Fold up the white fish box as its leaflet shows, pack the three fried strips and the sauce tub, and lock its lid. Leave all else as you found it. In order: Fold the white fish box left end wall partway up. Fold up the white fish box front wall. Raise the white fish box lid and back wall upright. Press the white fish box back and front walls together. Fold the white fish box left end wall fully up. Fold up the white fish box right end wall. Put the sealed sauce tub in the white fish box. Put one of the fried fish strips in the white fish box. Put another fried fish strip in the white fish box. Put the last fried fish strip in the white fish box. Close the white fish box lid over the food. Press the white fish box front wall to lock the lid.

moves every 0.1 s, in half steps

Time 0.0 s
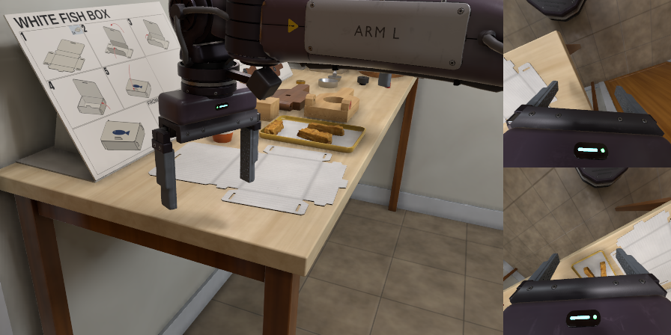C523 R573544463500600500424500435110e634502400 L489562381500600500424500435110e558506321

R502498499 L502498499
B502498504
B506493513
B512486525
B519480538
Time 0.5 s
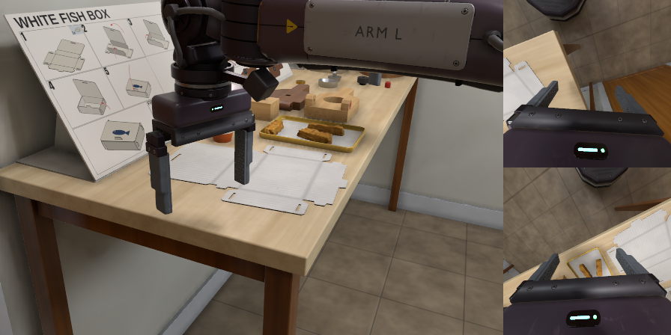C523 R566544464500600500428500431110e632502404 L487562378500600500428500431110e559506322

B525474549
B530469558
B534466566
B536464571
B538462574
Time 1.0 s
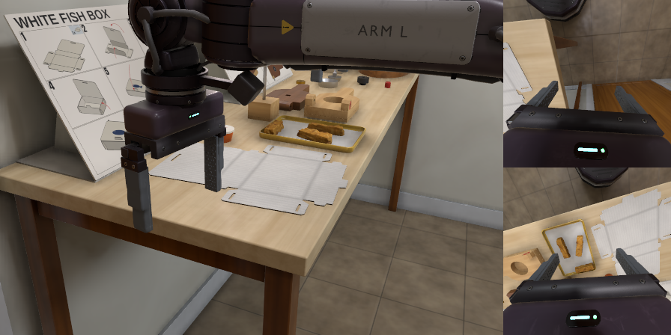C523 R537544472500600500446500416110e616502427 L481562369500600500446500416110e563506331

B539461576
B538462575
B536464571
R503498498 B534467565
B529470558
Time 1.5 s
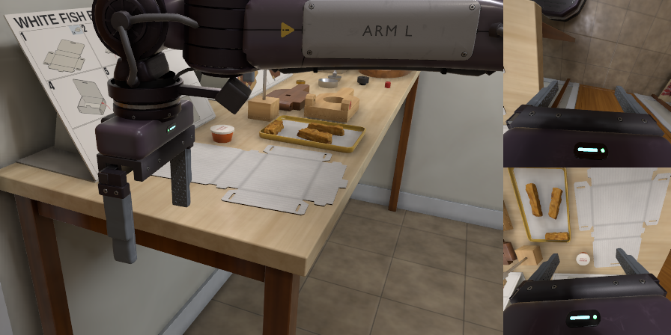C523 R503544471500600500471500404110e590502448 L476562357500600500471500404110e566506342

B524475549
B519480538
B513486526
B506493513
hold
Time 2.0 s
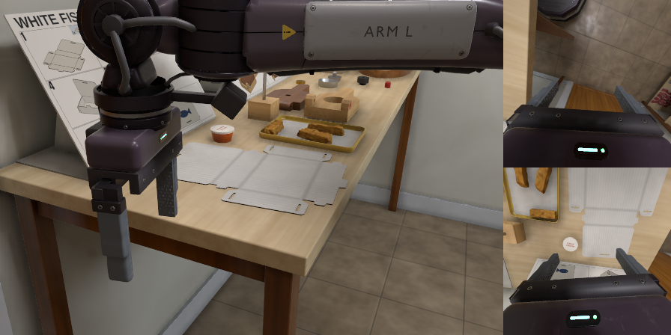C523 R489544468500600500481500402110e577502455 L475562351500600500481500402110e567506347

hold
hold
hold
hold
hold
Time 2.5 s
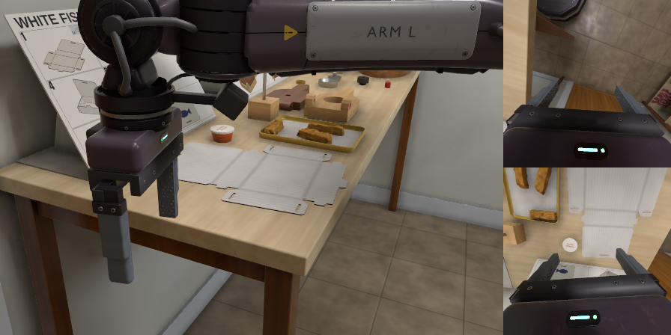C523 R490544467500600500481500402110e577502456 L475562351500600500481500402110e566506347

hold
hold
hold
R508498497501498502492 L503498500500500500460
R525504484505492511500 L501498502500500500460
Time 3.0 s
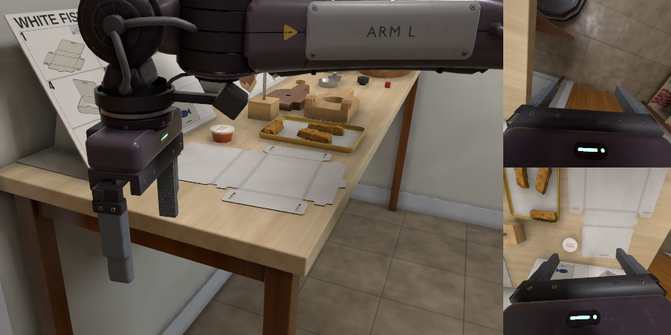C523 R491544466499600501482501402110e577502455 L475562351500600500481500402110e567506347

R548508470511484522484 L501498502500500500460
R559506462513478528500
R561504461513478528481 L504496499500500500460
R559506459513478528500 L504498499500500500467
R555506460513478528492
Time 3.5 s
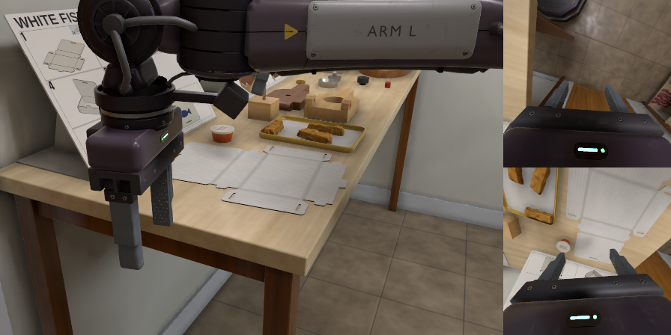C523 R506546455472595511500511401079e604508465 L476562351501600500481500402070e566506347

R552506460512478526500
R551506461509476526493
R546508464506476522500
R542508469504474519491e472422624
R536508474503472518500e466422599
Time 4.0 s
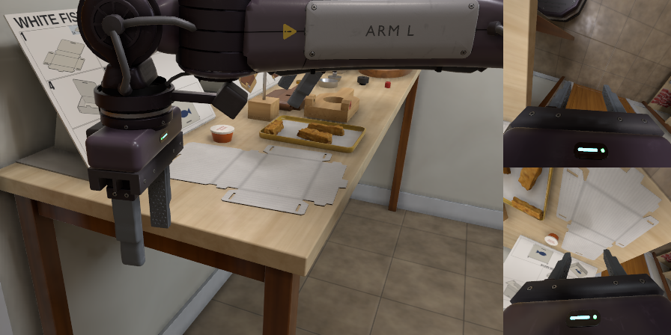C523 R519548445451587508520521404062e608493503 L475562351501600500481500402060e566506347

R530508476500470517500e467430574
R523506481498466514500e479446550
R518506484497464510496
R512508489495464506500
R509508491494464505500
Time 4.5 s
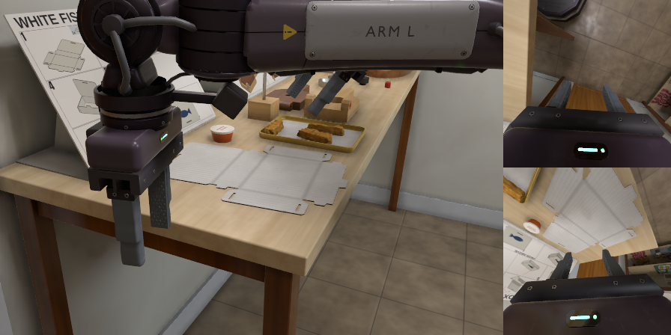C523 R523550441443581488548521415058e605479517 L476562351501600500481500402060e566506347

R502508496491464501500
R494508499490464497500
R491506504489466495500
R491504504489466495500
R492506506491464494500
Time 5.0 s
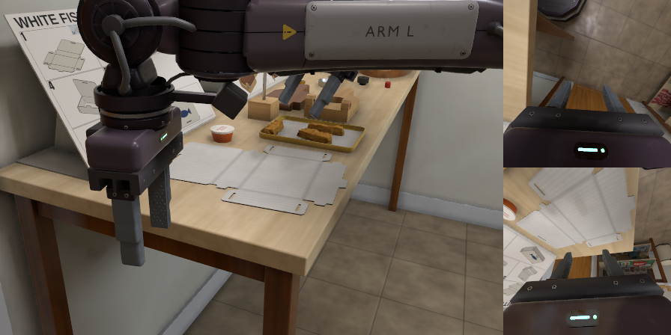C523 R521552441453580463574513434058e604473521 L475562351501600500481500402060e566506347

R489506505490464493500 L502498499
R489504505490466493500
R491504504488466494500
R492504506489464495500
R492504506491466494500e453500490
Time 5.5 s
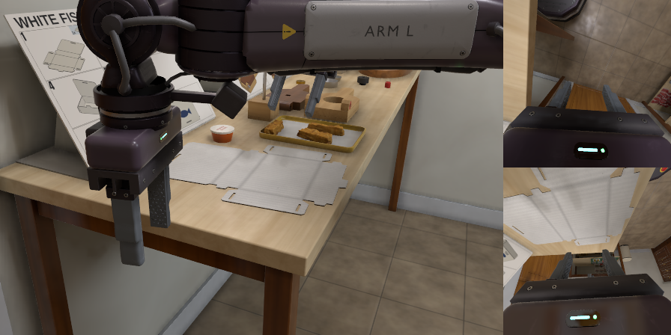C523 R518554443474577442592502461058e597472521 L475562351501600500481500402060e566506347

R495502504494476495500
R498500501
hold
hold
hold
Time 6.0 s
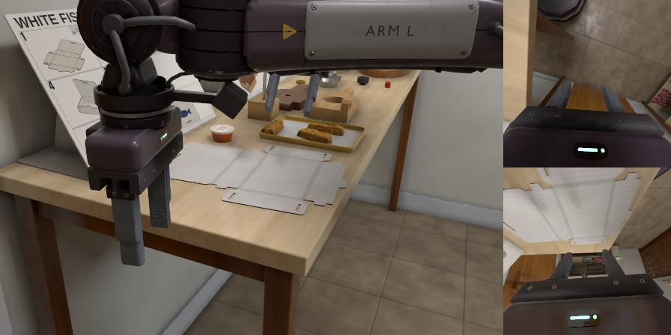C523 R518554443479577439595500468058e593471520 L476562351500600500481500402060e566506347

hold
hold
L502498499
L503498498
hold
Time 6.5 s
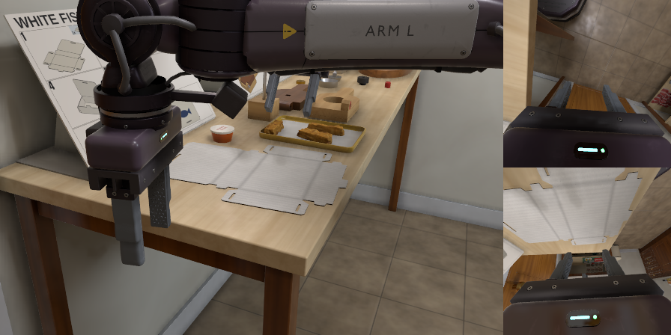C523 R518554444479577439595500468058e593471520 L476562351501600500481500402060e566506347

hold
hold
hold
L498496504500500503500
L488492511499500506500
L480486520499500508500
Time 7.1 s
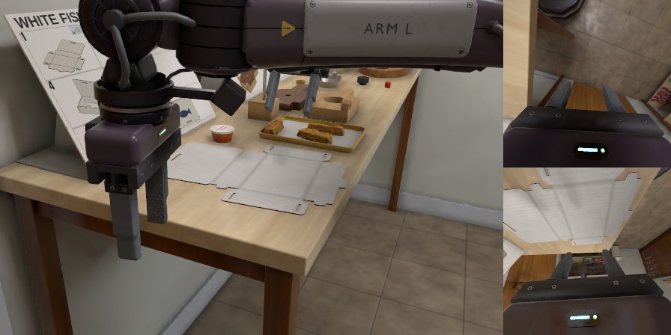C523 R518554444479577439595500468058e593471520 L474561353498600499481499402060e566506347

L469478532497500512500
L460472547497500517500
L452466557497500520500
L449460569498500524500e469490495
L450454581500500527500e468488494
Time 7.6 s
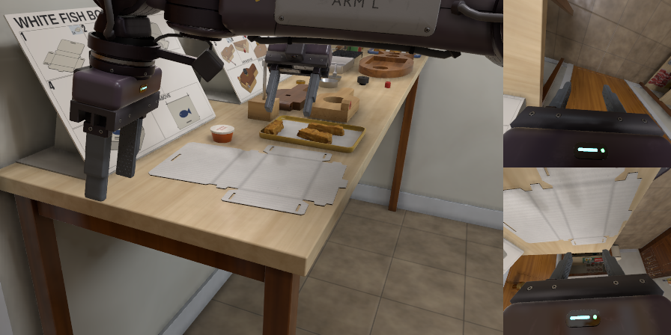C523 R518554444479577439595500468058e593471520 L461552368480598496482493402060e561504347

L453450596506502528500e466486498
L458448609508504529500e463484500
L468450615510504527500e462482498
L478452612513504528500e464480494
L489460597514504527500e464480484
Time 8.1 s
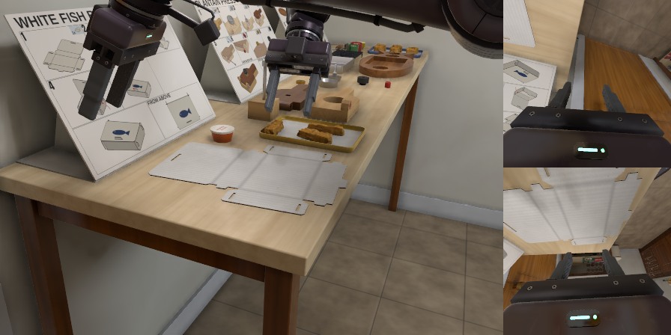C523 R518554444479577439595500468058e593471520 L452539399455589505481496402060e552500345

L498472576515502521500e464478471
L508486556516502515500e464476464
L521498546517502510500e466474460
L536502556521508505500e462470465
L553486590524518502500e454462481
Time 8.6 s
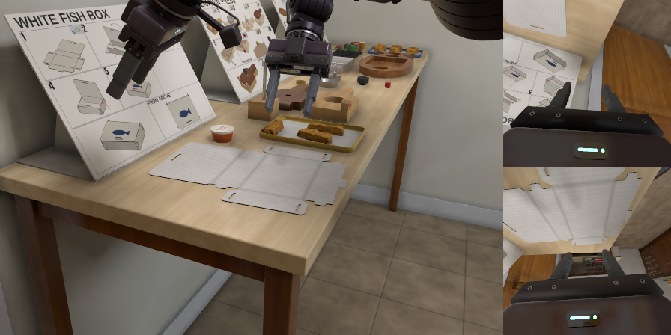C523 R518554443479577439595500468058e593471520 L457537416446582521476509403060e542493336

L573474617523528498500e446454497
L590478617521532492500e445450506
L602494589515530484500e449448508
L608512553505526476500e453446507
L607526518497522472500e456446505
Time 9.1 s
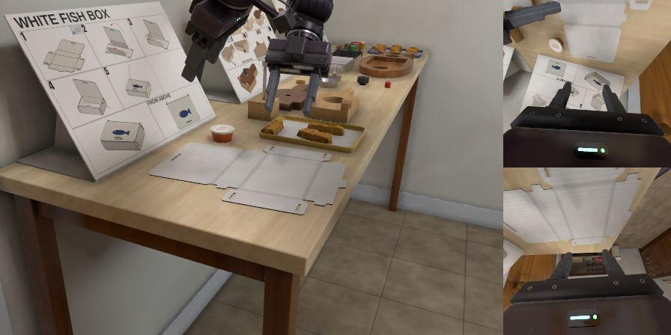C523 R518554444479576439595500468058e593471520 L480535440463582543457525413060e529480335

L602534490492516471500e462448503
L591540466486510471500e467450502
L579540445480504470500e470450502
L567538432477500472500e474454502
L556532427475496476500e478458504
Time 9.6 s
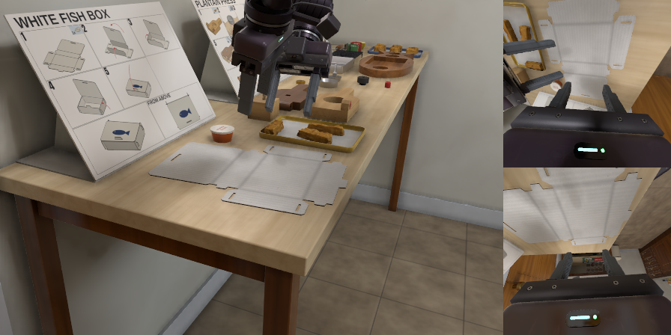C523 R518554444479577439595500468058e593471520 L504547428491595529458523412060e521467334

L545526425475494479500e482464503
L534520428477492482500e487468502
L526516434481492487500e488472501
L520510446483494490500e491478501
L513504461488494494500e494486505
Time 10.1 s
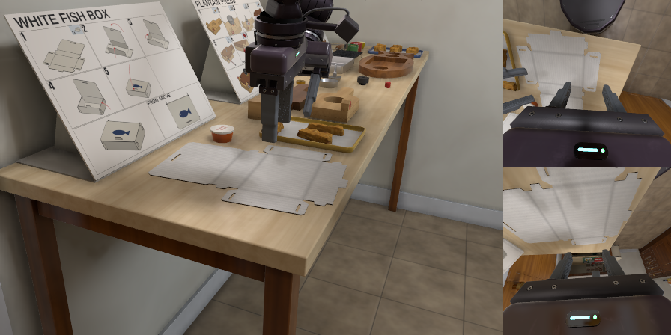C523 R518554444479577439595500468058e593471520 L512552411502599511467511406060e517459334

L509502479492496496500
L506502488
hold
L502498499
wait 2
R502506499 L502506499
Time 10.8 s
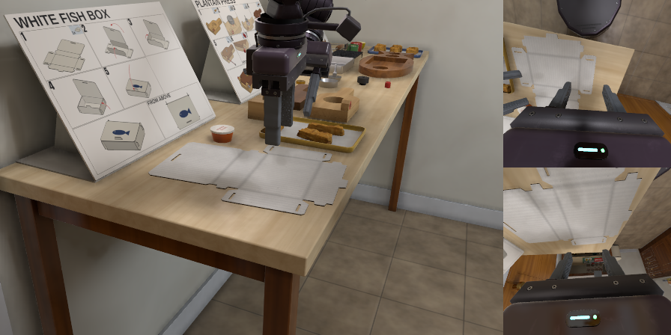C523 R518554444479577439595500468058e593472520 L512552409503600508468509406060e517458334

R502520499e495522496 L502520499e500520503
R503538498e496540498 L503538498e500536503
R503548498e495548496 L502548496e500546503
R502546499e495546496 L500546497e501546502
R500542497e495544496 L502542499e501544502
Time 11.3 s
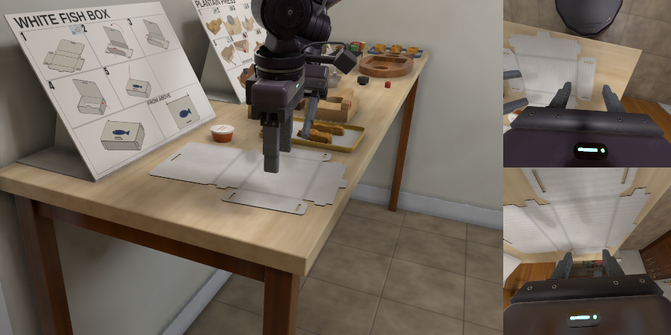C523 R518566444479577439595500468058e592481519 L512564409503600508468509406060e517467334

R500538497e496542498 L502538499e500540503
R503534498e497540500 L503534498e498538501
R503522498e498534501 L502524496e497532500
R502508499 L500508497
hold
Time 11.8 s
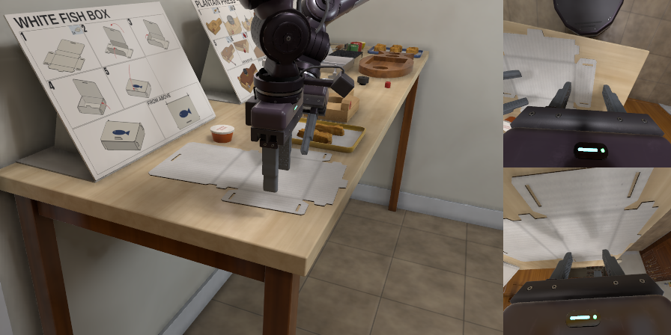C523 R518572444479577439595500468058e593490520 L512570409503600508468509406060e517476334

hold
hold
hold
R502522496 L503498498
R501542494 L504496495501500502500
R501542494500498500500 L504496495
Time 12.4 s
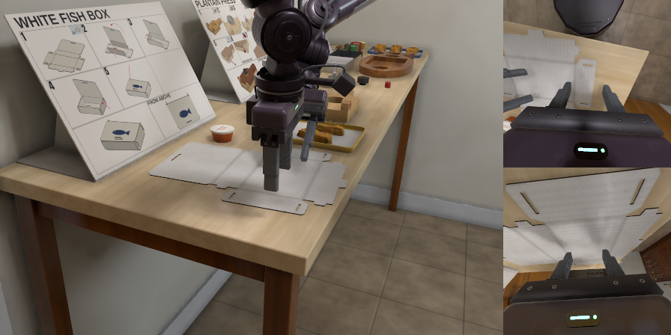C523 R518576443479577439595500468058e592491518 L512570409503600508468509406060e517476334

R502532496
R502516499
hold
hold
hold
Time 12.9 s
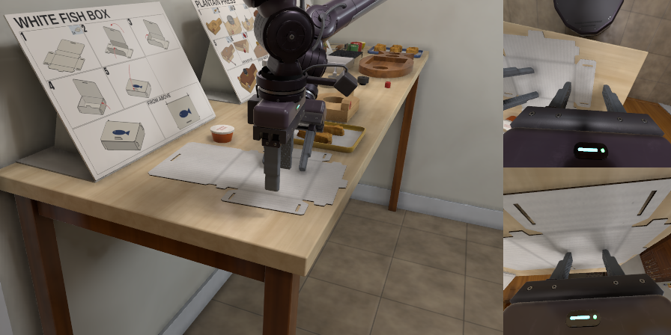C523 R518580443480576438595500469058e591493517 L513570408502600509468509406060e517476333

R509508491
R513506481
R517506473
R517508473
R513508481
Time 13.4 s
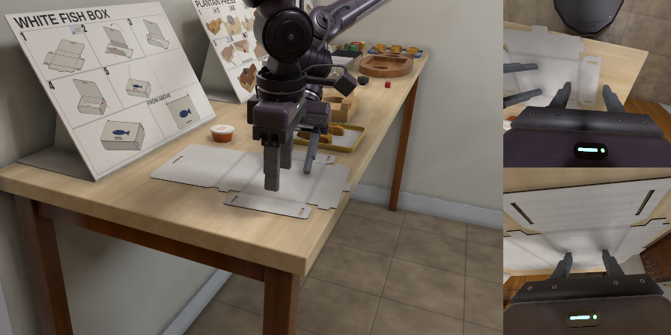C523 R519580439479576439595500468057e592494517 L513570409502600509468509406060e517476333

L500498497
hold
hold
R506510495 L496538498496500501500
R506512495 L493572498491500501500
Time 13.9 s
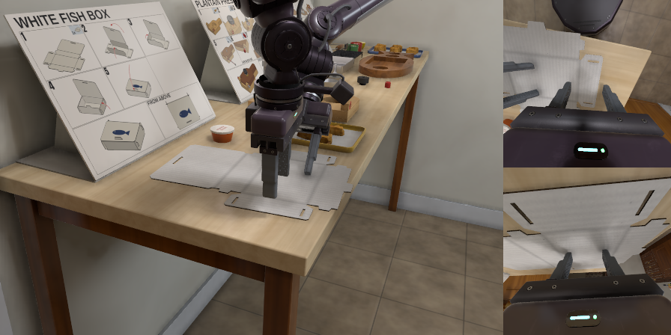C523 R520580439479576439595500468057e592494516 L512573409502600507468508406060e517477335

L496564498
L499536498497500502500
L502516496
hold
hold
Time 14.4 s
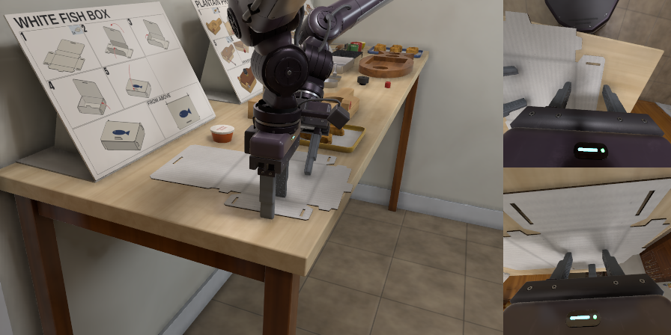C523 R520580439479576438595500468057e591494516 L511582409501600503468503405060e518481340

L506502508
L510500517
L509500519
hold
L505496511
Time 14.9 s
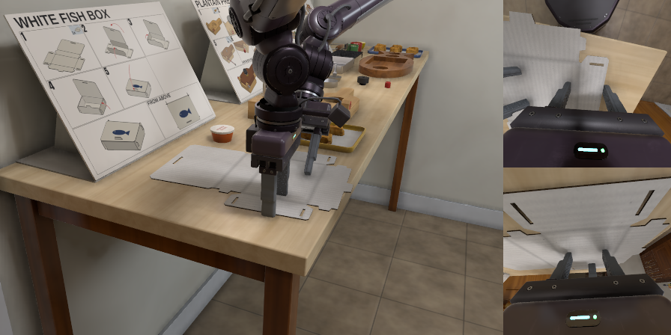C523 R520580439479576439595500468057e591494516 L512582410501600502468502405061e518482342

L506494508
L500494497
L498496487
L499502488e497494490
L500506497502500499500
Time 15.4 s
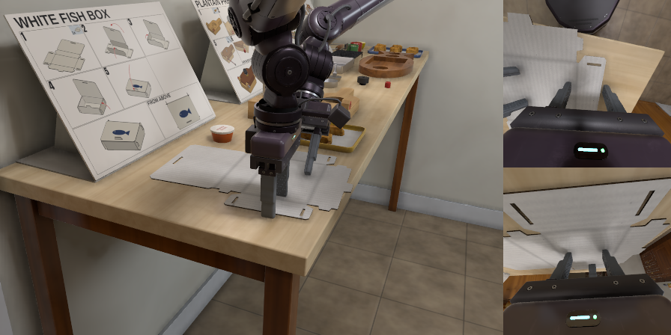C523 R520580439479576438595500468057e592494516 L512582409501600503468504405060e518481340

L504502509
L507500517
L506494515
L505486511
L505478514
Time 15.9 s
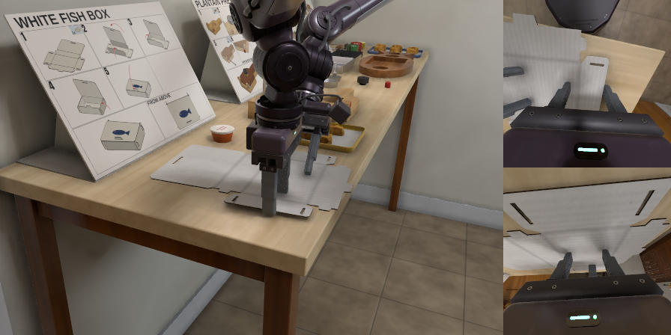C523 R520580439479576439595500468057e592494516 L512581410501600502468503405062e518481342

L506472515
L508470521508502507500
L510472525508502514500
L510476527510500517500
L511480529511500519483
